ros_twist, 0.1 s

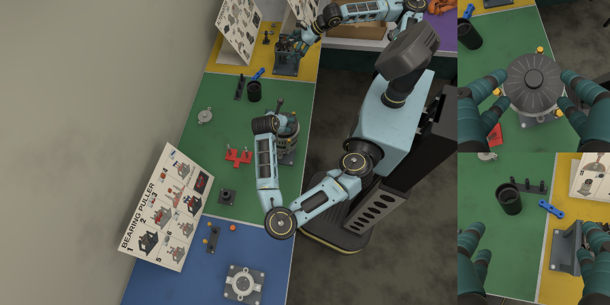R 492 -300 235, 60 28 -75, 43 -91 0, 108, tips 19 -62 131, 19 62 131, -19 62 131, -19 -62 131. L 374 80 251, 0 -67 -74, -100 -1 1, 59, tips 18 37 131, 19 -38 131, -19 -37 131, -19 37 131. Base. Camera 146 680 1198, 32 -36 -88, -87 -48 -12

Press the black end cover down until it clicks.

right_twist: {linear: {x: -0.001, y: 0.005, z: 0.002}, angular: {x: 0.00, y: 0.00, z: 0.00}}
right_gripper: {position: 0.108}
right_thumb: {thumb_x: 0.000, thumb_y: 0.000, thumb_z: 0.000}
right_index: {index_x: 0.000, index_y: 0.000, index_z: 0.000}
right_middle: {middle_x: 0.000, middle_y: 0.000, middle_z: 0.000}
right_ring: {ring_x: 0.000, ring_y: 0.000, ring_z: 0.000}
left_twist: {linear: {x: -0.003, y: 0.231, z: 0.086}, angular: {x: 0.00, y: 0.00, z: 0.00}}
left_gripper: {position: 0.060}
left_thumb: {thumb_x: 0.000, thumb_y: 0.000, thumb_z: 0.000}
left_index: {index_x: 0.000, index_y: 0.000, index_z: 0.000}
left_middle: {middle_x: 0.000, middle_y: 0.000, middle_z: 0.000}
left_ring: {ring_x: 0.000, ring_y: 0.000, ring_z: 0.000}
cmd_vel: {linear: {x: 0.000, y: 0.000}, angular: {z: 0.00}}
